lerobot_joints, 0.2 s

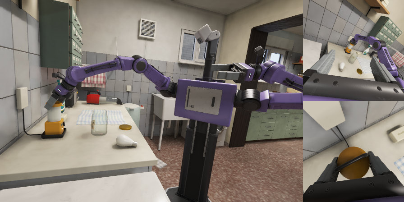R joints 127 20 -33 56 9 -47 -134, 601 -673 166, 25 -50 -83, -89 -45 0, 75. L joints 144 83 68 140 137 24 -11, 379 74 410, 37 -93 -7, -87 -37 32, 94. Torso joints 707. Camera 1074 127 373, -88 -43 -17, -45 89 9
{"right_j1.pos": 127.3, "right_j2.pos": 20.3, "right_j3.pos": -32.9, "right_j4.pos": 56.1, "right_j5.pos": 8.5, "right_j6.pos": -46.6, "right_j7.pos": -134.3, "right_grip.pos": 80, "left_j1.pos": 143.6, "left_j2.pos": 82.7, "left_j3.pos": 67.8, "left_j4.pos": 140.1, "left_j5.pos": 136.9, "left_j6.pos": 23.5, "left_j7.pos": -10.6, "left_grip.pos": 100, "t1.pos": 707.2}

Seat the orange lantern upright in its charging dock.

{"right_j1.pos": 127.3, "right_j2.pos": 20.4, "right_j3.pos": -32.9, "right_j4.pos": 56.2, "right_j5.pos": 8.5, "right_j6.pos": -46.5, "right_j7.pos": -134.3, "right_grip.pos": 69, "left_j1.pos": 143.7, "left_j2.pos": 82.8, "left_j3.pos": 67.8, "left_j4.pos": 140.1, "left_j5.pos": 136.8, "left_j6.pos": 23.5, "left_j7.pos": -10.7, "left_grip.pos": 100, "t1.pos": 707.3}
